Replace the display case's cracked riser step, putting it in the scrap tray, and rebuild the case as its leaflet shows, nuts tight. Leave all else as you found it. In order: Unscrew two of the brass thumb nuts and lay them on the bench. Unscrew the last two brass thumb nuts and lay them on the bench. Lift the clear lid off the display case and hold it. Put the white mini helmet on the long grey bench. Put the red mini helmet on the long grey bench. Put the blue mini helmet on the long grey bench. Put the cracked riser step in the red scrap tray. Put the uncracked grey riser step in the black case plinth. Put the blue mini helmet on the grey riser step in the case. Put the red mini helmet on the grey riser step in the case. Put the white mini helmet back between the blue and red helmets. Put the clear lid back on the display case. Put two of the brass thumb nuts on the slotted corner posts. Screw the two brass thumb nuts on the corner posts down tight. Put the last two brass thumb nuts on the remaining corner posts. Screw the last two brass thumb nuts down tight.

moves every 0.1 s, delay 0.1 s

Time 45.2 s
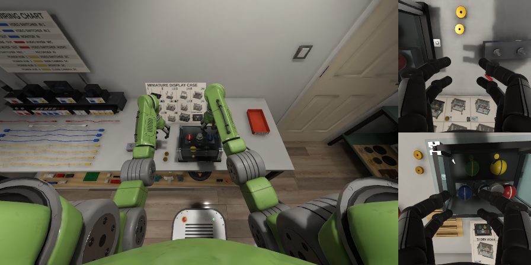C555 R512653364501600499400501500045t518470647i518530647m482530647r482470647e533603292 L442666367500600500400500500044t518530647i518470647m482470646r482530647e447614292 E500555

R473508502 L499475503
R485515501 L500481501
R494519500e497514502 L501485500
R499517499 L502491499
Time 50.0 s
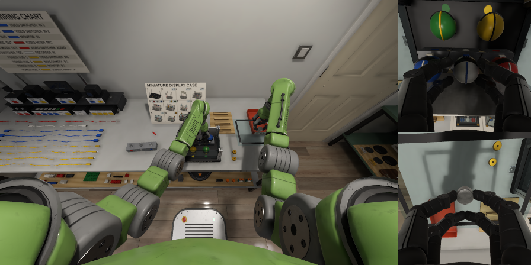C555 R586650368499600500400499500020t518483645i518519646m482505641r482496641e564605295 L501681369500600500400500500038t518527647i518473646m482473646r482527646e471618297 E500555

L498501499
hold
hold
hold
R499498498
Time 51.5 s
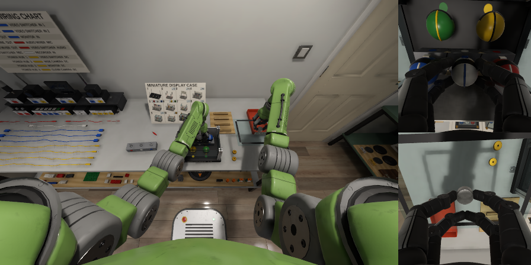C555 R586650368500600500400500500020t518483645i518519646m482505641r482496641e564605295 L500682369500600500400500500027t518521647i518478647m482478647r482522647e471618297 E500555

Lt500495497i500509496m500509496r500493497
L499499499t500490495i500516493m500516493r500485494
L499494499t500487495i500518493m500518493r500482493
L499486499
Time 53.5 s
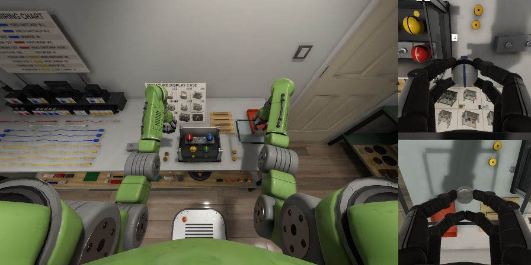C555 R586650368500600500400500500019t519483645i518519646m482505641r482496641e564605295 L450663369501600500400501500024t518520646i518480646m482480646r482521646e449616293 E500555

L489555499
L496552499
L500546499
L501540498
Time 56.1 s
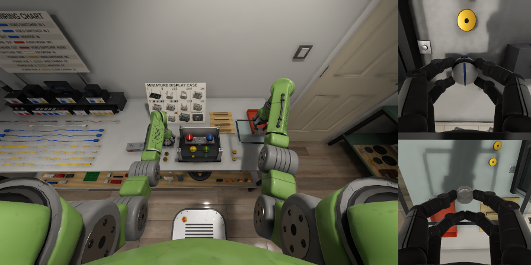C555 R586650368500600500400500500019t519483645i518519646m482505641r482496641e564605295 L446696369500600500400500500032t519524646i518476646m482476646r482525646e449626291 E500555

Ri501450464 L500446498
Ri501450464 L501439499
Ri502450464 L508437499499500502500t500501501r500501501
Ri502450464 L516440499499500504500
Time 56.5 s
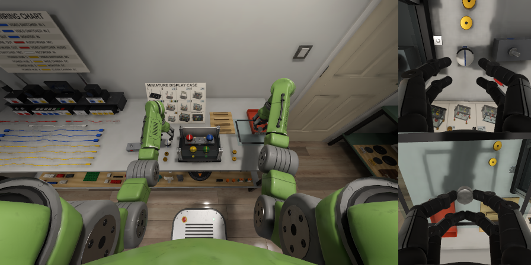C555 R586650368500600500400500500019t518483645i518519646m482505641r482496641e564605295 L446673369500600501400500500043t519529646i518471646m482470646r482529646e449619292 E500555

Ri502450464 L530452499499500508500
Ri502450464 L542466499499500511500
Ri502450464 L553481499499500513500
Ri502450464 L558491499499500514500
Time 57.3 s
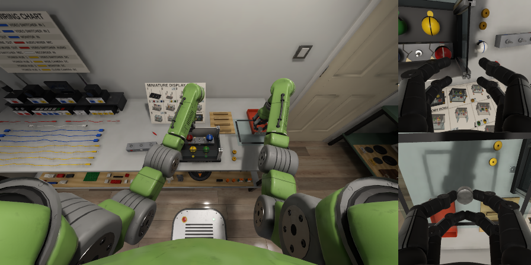C555 R586650368500600500400500500019t518483645i518519646m482505641r482496641e564605295 L481655369469595500405469500044t519530647i518470646m482470646r482530647e472607299 E500555

Ri502450464 L508528498
Ri502450464 L502538498501500500500e502515500
Ri502450464 L499540499
Ri502450464 L499538498
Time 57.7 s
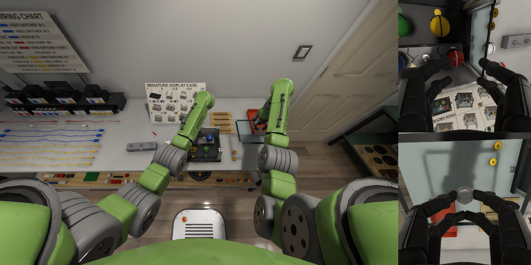C555 R586650368500600500400500500019t518483645i518519646m482505641r482496641e564605295 L485668369465594499406465500044t519530647i518470646m482470646r482530647e474612299 E500555

Ri502450464 L499531499
Ri502450464 L499524499
Ri502450464 L498515499
Ri502450464 L498509498
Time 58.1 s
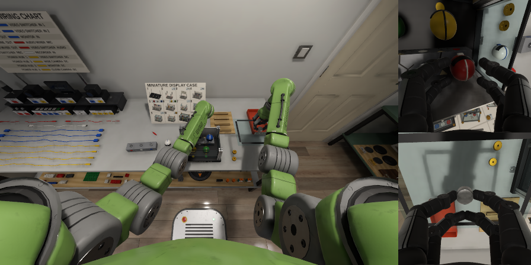C555 R586650368500600500400500500019t518483645i518519646m482505641r482496641e564605295 L485680369465594499406465500044t519530647i518470646m482470646r482530647e474616299 E500555

Ri501450464 L498504498
Ri501450464
Ri501450464
Ri501450464
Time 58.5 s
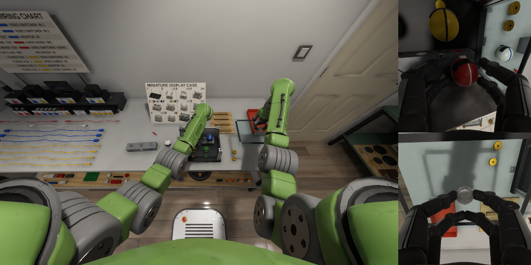C555 R586650368500600500400500500019t518483645i518519646m482505641r482496641e564605295 L485682369466594500406466500044t519530647i518470646m482470646r482530647e474617299 E500555

Ri501450464 L499499499
Ri501450464
Ri501450464 Lt500494500i500505501m500505501r500494500
Ri501450464 Lt500488500i500510501m500510501r500488500
Ri501450464 Lt500487500i500512500m500512500r500487500
Ri501450464 Lt500495500r500492500
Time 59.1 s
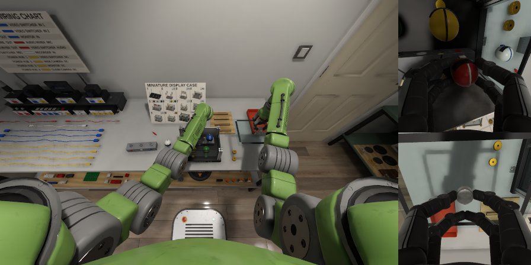C555 R586650368500600500400500500019t518483645i518519646m482505641r482496641e564605295 L484682369466594500406466500030t519522648i518476647m482476647r482523648e474617299 E500555

Ri501450464 Lt500496497i500506497m500506497r500494497
Ri501450464 Lt500492496i500513495m500512495r500488495
Ri501450464 L498499499t500488495i500518493m500517493r500483493
Ri501450464 Li500517494
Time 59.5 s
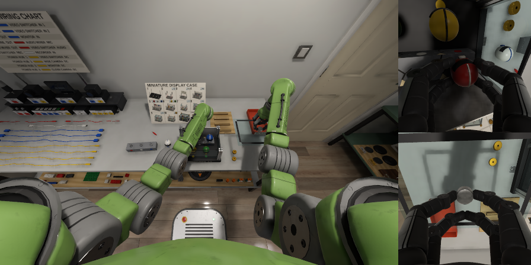C555 R586650368500600500400500500019t518483645i518519646m482505641r482496641e564605295 L484682369466594500406466500028t519521646i518477646m482478646r482522647e474617299 E500555

Ri501450464
Ri501450464
Ri501450464 L499495498
Ri501450464 L499490498
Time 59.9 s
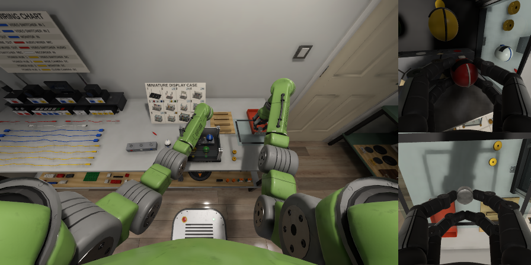C555 R586650368500600500400500500019t518483645i518519646m482505641r482496641e564605295 L484681369466594500406466500027t519521646i518478646m482478646r482522646e474617299 E500555

Ri501450464 L499477499
Ri501450464 L499461499
Ri501450464 L499448499
Ri501450464 L497445497t499488496i500519493m500518494r500482493
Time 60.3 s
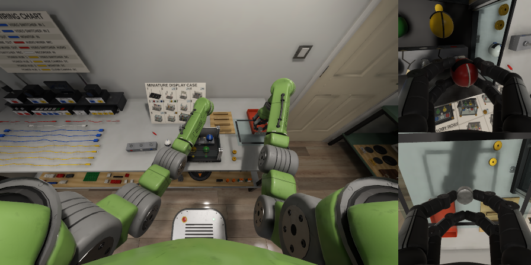C555 R586650368500600500400500500019t518483645i518519646m482505641r482496641e564605295 L484667369466594501406466500027t519521646i518478646m482478646r482521646e474613298 E500555

Ri501450464 L491453495
Ri501450464 L482469492m500518493
Ri501450464 L469484488
Ri501450464 L455493483
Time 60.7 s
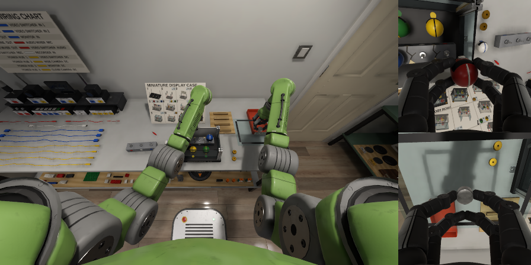C555 R586650368499600500400499500019t518483645i518519646m482505641r482496641e564605295 L478654367466594501406466500027t519520646i518478646m482478646r482521646e470608295 E500555

Ri501450464 L444498479
Ri501450464 L436500475
Ri501450464 L432506473
Ri501450464 L432516473e473516471
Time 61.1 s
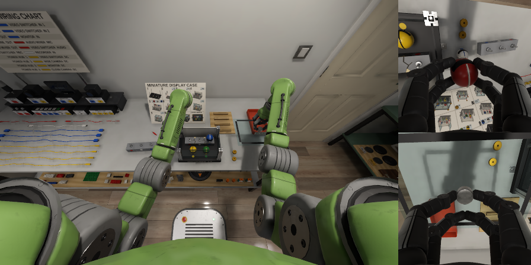C555 R586650368499600500400499500019t518483645i518519646m482505641r482496641e564605295 L454654358467594501406467500027t519520646i518478646m482478646r482521646e458613283 E500555

Ri501450464e500498502 L434531474e477522472
Ri501450464 L437547476
Ri501450464 L447557479
Ri501450464 L459559484
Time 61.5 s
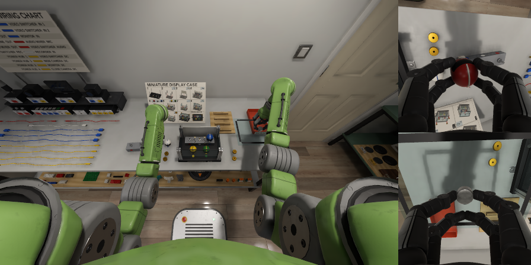C555 R586649368500600500400500500019t518483645i518519646m482505641r482496641e564604296 L429671349467594500406467500027t519520646i518478646m482478646r482521646e450623272 E500555

Ri501450464 L473555488
Ri501450464 L485549492
Ri501450464 L494539496
Ri501450464 L498530498
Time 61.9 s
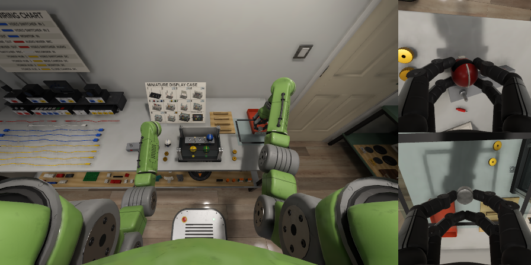C555 R586649368500600500400500500019t518483645i518519646m482505641r482496641e564604295 L421691346466594499406466500027t519520646i518478646m482478646r482521646e448631269 E500555

Ri501450464 L500522499
Ri501450464 L500514499
Ri501450464 L500507499
Ri501450464
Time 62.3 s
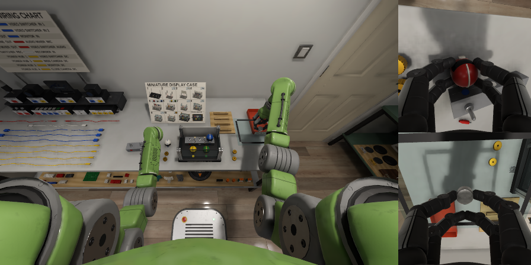C555 R586649368500600500400500500019t518483645i518519646m482505641r482496641e564604295 L421698345466594500406466500027t519520646i518478646m482478646r482521646e448633269 E500555

Ri501450464
Ri501450464
Ri501450464
Ri501450464 Lt500494498i500510497m500509497r500491497
Ri501450464 Lt500501500i500501500m500501500r500499500
Ri501450464 Li500499500m500499500r500501500
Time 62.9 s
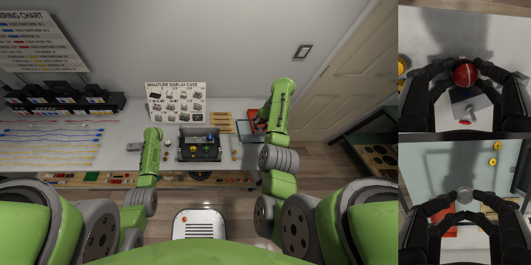C555 R586649368500600500400500500019t518483645i518519646m482505641r482496641e564604295 L421698346466594500406466500027t519521646i518477646m482477646r482522646e448633269 E500555

Ri501450464 Lt500501500i500499500m500499500r500501500
Ri501450464 L499497499t500502500i500498500m500498500r500501500
Ri501450464 L499492499t500503500i500497500m500498500r500502500
Ri501450464 L500480499t500507500i500494500m500494500r500506500e500492501
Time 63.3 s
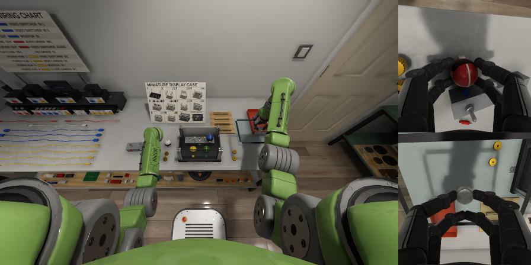C555 R586649368500600500400500500019t518483645i518519646m482505641r482496641e564604295 L421698346466594500406466500032t519523646i518475647m482475646r482524646e448633268 E500555

Ri501450464 L502465499i500495500m500495500
Ri501450464 L508451502500500498500i500497500m500497500
Ri501450464 L516443503500500496500
Ri501450464 L528437507500500494500
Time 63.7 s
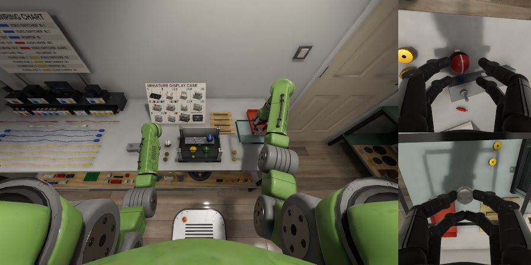C555 R586651368500600500400500500019t518483645i518519646m482505641r482496641e564605295 L423683346467595501405467500044t519530646i518470647m482470647r482529647e449628269 E500555

Ri501450464 L541438510499500491500
Ri501450464 L551445513499500489500
Ri501450464 L558458514499500487500
Ri501450464e500500502 L562473515499500486500e511478524
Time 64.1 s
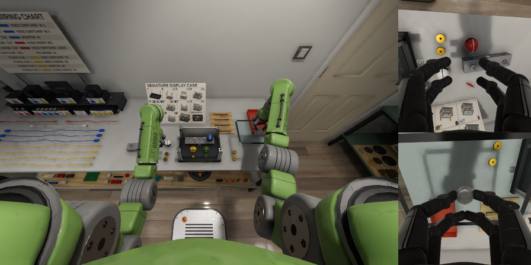C555 R586651368500600500400500500019t518483645i518519646m482505641r482496641e564605295 L441660351479598501402479500044t519530646i518470647m482470647r482530647e452618277 E500555

Ri501450464 L563487515499500486500e512488523
Ri501450464 L564495515499500485500e513495522
Ri501450464 L563499515500500485500
Ri501450464 L564498515501500485500
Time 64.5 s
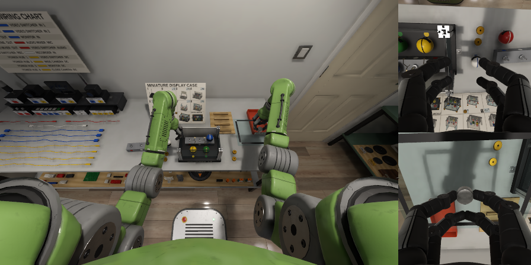C555 R586650368500600500400500500019t518483645i518519646m482505641r482496641e564605295 L468654357498600500400498500044t519530646i518470647m482470647r482530647e457613285 E500555

Ri501450464 L564499515501500485500
Ri501450464 L562500515500500485500
Ri501450464 L561499515500500485500
Ri501450464 L557499513501500486500
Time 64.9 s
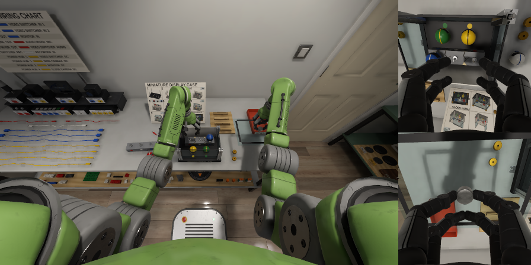C555 R586650368500600500400500500019t518483645i518519646m482505641r482496641e564604295 L494654364518598499402518500044t519530646i518470647m482470647r482530647e464615294 E500555

Ri501450464 L549499511501500488500
Ri501450464 L538503508501500490500
Ri501450464 L525510505501499493500
Ri501450464 L514522502501499496500
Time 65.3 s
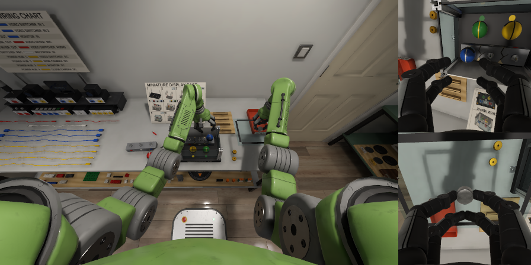C555 R586650368500600500400500500019t518483645i518519646m482505641r482496641e564604295 L514655369531595499405531500044t519530646i518470647m482470647r482530647e469616299 E500555

Ri501450464 L506534500501500497500
Ri501450464 L501541499
Ri501450464 L499541499
Ri501450464 L498535499
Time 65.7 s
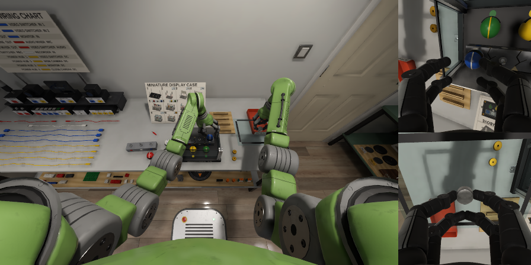C555 R586650368500600500400500500019t518483645i518519646m482505641r482496641e564604295 L517669369534594499406534500044t519530646i518470647m482470647r482530647e469621297 E500555

Ri501450463 L499528498
Ri501450463 L499520498
Ri501450464 L499513498
Ri501450464 L498506499
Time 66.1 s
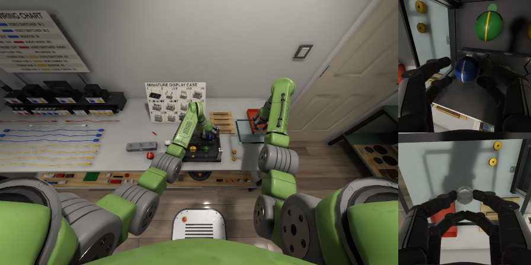C555 R586650368500600500400500500019t518483645i518519646m482505641r482496641e564604295 L517680369534594500406534500044t519530646i518470647m482470647r482530647e468623296 E500555

Ri501450464
Ri501450463 L499500499
Ri501450463
Ri501450464
